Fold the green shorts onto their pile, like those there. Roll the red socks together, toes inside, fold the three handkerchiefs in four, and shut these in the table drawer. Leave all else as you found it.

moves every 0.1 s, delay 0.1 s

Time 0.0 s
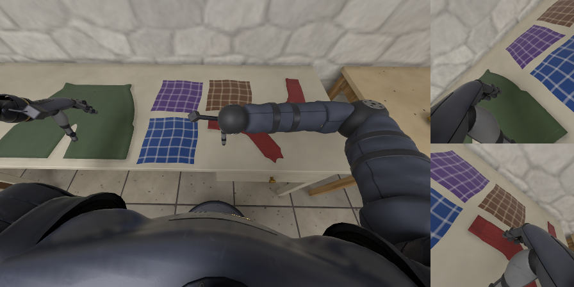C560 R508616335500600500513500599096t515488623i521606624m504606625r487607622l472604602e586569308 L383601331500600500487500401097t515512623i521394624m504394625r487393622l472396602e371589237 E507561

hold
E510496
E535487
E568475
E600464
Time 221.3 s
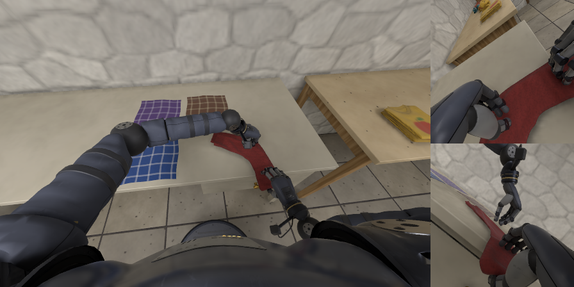C554 R552648309482577561479436574057t515511624i521583625m504583625r487583622l473585609e629577259 L536639347500600500407500464009t515465624i521442625m504442625r488441622l472439609e439580313 E495555

R500499499503500501500t500497500i500503500m500503500r500503500 L499509500
R501499499503500501500t500494500i500505500m500506500r500505500l500504499 L499506500
R501499499503500501500t500497500m500503500 L500505500
R500500498503500501500t500494500i500506500m500506500r500506500l500505498
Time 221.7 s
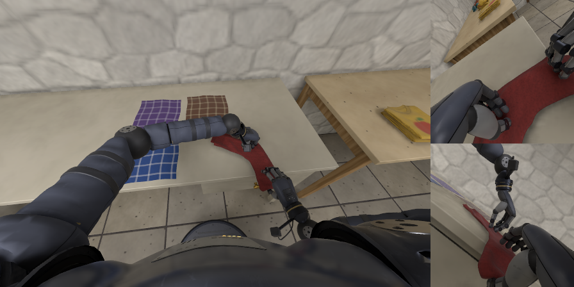C554 R552647309481574565480432571068t515505624i521588625m504589625r487589622l472590609e629578259 L537643347500600500407500464009t515465624i521442625m504442625r488441622l472439609e440582312 E495555

R500499498504500501500t500497500i500503500m500503500r500503500l500503499
R500499499504500501500t500494500i500506500m500506500r500506500l500505498
R500499500503500501500 Li501499500
L499501502t501500500m501500500
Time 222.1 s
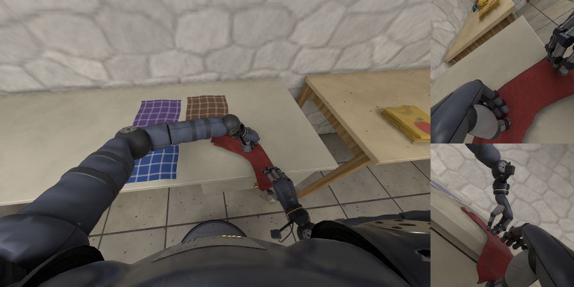C554 R552647309480570569481428567080t515500625i521595625m504594625r487595622l472596607e628579259 L537643347500600500407500464008t515465624i521442625m504442625r488441622l472439609e440582312 E495555

R500500500 L498501504
L498501506
R500500500 L498501506
L499501506t499500500
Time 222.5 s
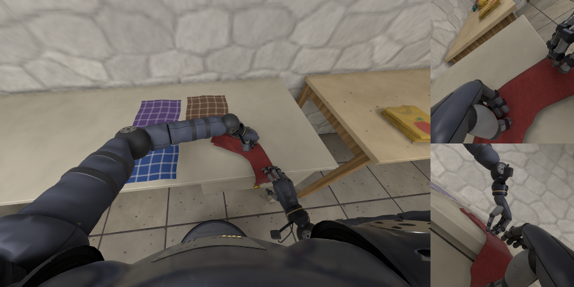C554 R552647309480569569481428566084t515498624i521596625m504596625r487597622l472597606e628580259 L536643349500600500407500464008t516465624i522442625m505442625r488441622l472439609e440582312 E495555

L499501507
L498501507i499499501m499499501
L498501506
L498501506
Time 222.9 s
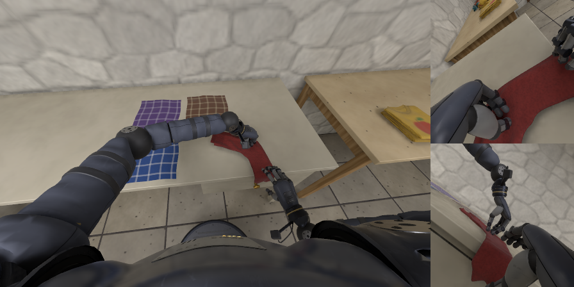C554 R552647309480569569481428566084t515498624i521596625m504596625r487597622l472597606e628580259 L536643351500600500407500464008t515464624i521442625m504442625r488441622l472439609e441581313 E495555

L498501507
L498501507
L498501506m500499500
L498501506
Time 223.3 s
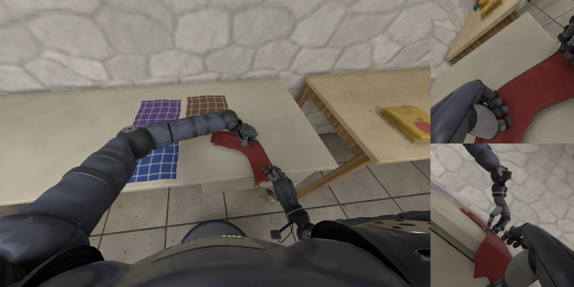C554 R552647309480569569481428566084t515498624i521596625m504596625r487597622l472597606e628579259 L535643354500600500407500464008t515464624i521442626m504442626r488441622l472439609e441581313 E495555

L499501506
L499501506
L499501506t499501500
L499501504i501499500
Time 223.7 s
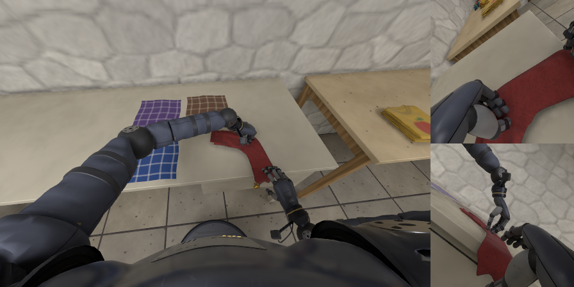C554 R552647309480569569481428566084t515498624i521596625m504596625r487597622l472597606e628579259 L535643356500600500407500464008t515464624i521442626m504441625r488441622l472439609e442581313 E495555

hold
hold
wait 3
L499501502i500498500
L498501505
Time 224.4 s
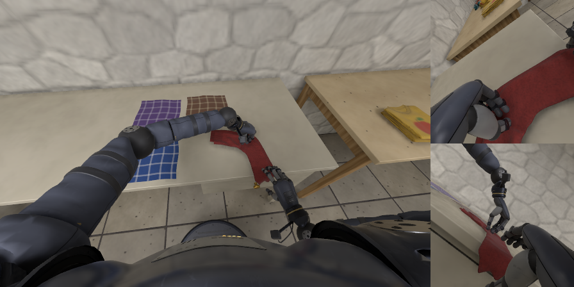C554 R552647309480569569481428566084t515498624i521596625m504596625r487597622l472597606e628579259 L535643357500600500407500464009t515465624i521442625m504441625r488441622l472439609e443581313 E495555

L498501506i499499500
L499501505m501500500
L499501505
L498501506
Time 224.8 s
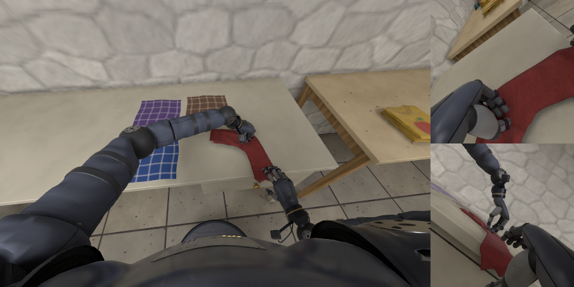C554 R552647309480569569481428566084t515498624i521596625m504596625r487597622l472597606e628579259 L534643359500600500407500464009t515465624i521441625m504441625r488441622l472439609e443581313 E495555

L498501506
L499501505m499500500
L499501505t500500501
L498499504500500499500
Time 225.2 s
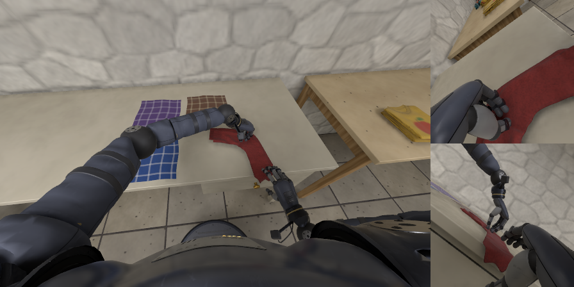C554 R552647309480569569481428566084t515498624i521596625m504596625r487597622l472597606e628579259 L534643361500600500407500464009t515465624i521441625m504442625r488441622l472439609e445581313 E495555

L495487501501499497500i501499500
L491476498503499494500t500500499m500500501e473492503
R498500501501500500500 L486474494504499491500i500501500e464493501
R497501501502501500500i500499500 L481479490504499490500
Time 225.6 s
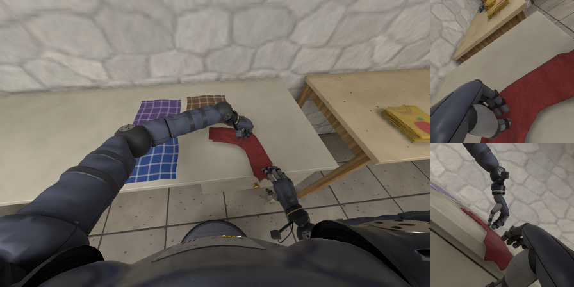C554 R552647309480569569481428566084t515498624i521596625m504596625r487597622l472597606e628580258 L531636361506600503407507463009t515465625i521441625m504442626r488441622l472439609e434579313 E495555

R497502502502501500500 L476486487504499490500m500500499
R497502502502501500500t500501500i500499500m500499500r500499500 L473491485504499490500
R497502502502501501500 L471494484504499490500
R497502501 L470496483503500491500
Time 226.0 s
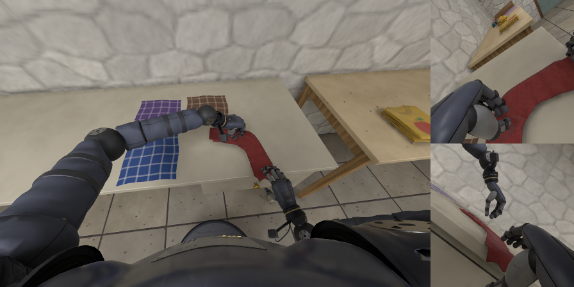C554 R551647310480567572482426564082t515498624i521595625m504596625r487596622l472597606e627583259 L521631356521597510410523462008t515465624i521442625m504442625r488441622l472439609e415583307 E495555

R497502501502501500500 L470496483503500492500
R497502502502501500500l500499500 L470497482503499492500
R497502502502501501500 L471499482503499493500
R497501502r500499500e497505505 L471499483502500493500
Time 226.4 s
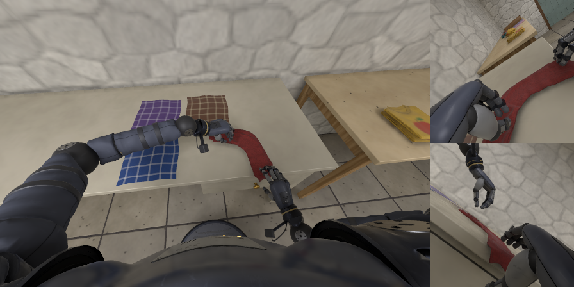C554 R550648311481565574483424563082t515499624i521595625m504595625r487596622l472596607e625586260 L508629349533593515415536463008t515465624i521442625m504442625r488441622l472439609e398586297 E495555

R497502502502500500500 L471499483502500494500
R497502502502501500500 L471500483502500494500
R498501501 L471500482502500494500e471490477
L471500482502499494500e472485478
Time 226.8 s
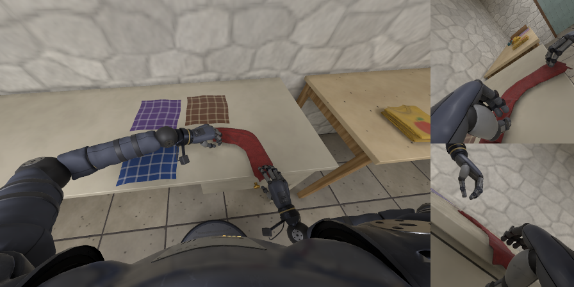C554 R549649311481563576485422561082t515499624i521595625m504595625r487595622l472596606e624588261 L496628341542589518419546464008t515465624i521442625m504442625r488441622l472439609e385584286 E495555

L471500482502500495500e473484477
L473501484502500496500e478492475
L483501490501499497500e487498482
hold
